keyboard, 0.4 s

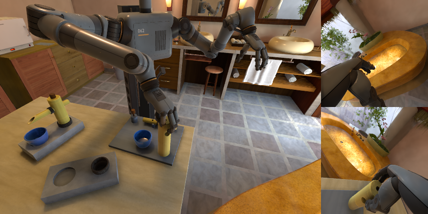R 19 376 424, 0 100 -1, 64 -1 -77, 51, tips 17 14 123, 27 81 124, 6 82 125, -13 40 66. L 442 265 750, 0 100 0, -50 0 87, 96, tips 17 13 122, 29 -106 123, 6 -107 125, -18 -107 121. Base. Camera 553, 1 58 81, 100 -1 0

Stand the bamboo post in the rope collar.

R> f1 x6 thumb 0 2 0 index 0 -4 0 middle 0 -5 0 ring 0 0 1
